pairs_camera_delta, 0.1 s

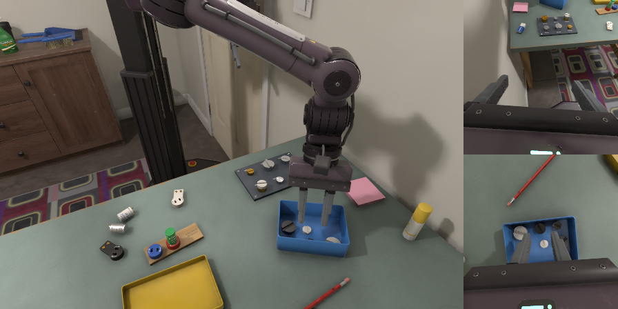R 164 127 572, -2 95 32, -98 -9 18, 34. L 81 -316 958, 22 96 -14, -97 21 -12, 110. Camera 548, -5 -77 -64

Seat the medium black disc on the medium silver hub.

R: position x=+1 y=+14 z=+6 rotation rx=+0.2 ry=-0.3 rz=+0.3 | L: position x=+0 y=+0 z=+0
